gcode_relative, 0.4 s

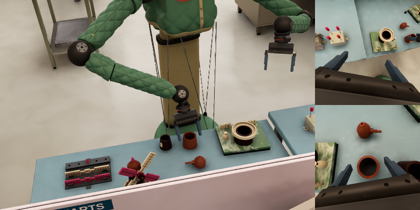R 713 -223 67, 56 2 -83, 3 -100 0, 94. L 646 262 290, 49 -29 -82, -50 -87 0, 110. Base. Camera 1935 -626 1269, -77 16 -61, 27 96 -8

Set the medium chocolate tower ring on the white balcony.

T1 G91 G1 X0.0 Y0.0 Z0.0 A0.0 B0.0 C0.0 S61.9
